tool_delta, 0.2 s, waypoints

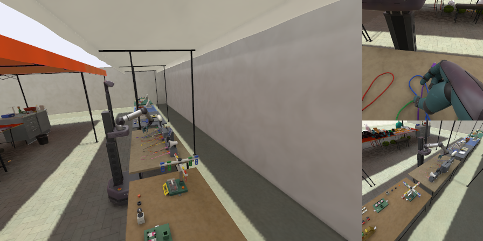R -614 803 2266, 11 82 -57, -99 3 -14, 16, tips 15 25 124, 16 69 125, 6 43 74, -10 40 66, -21 40 59. Base. Camera 882, -1 27 96, 100 5 0

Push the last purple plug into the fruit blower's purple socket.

R504520502486499520501t500499501i500500500m500500500r500500500l500500499 B500500500
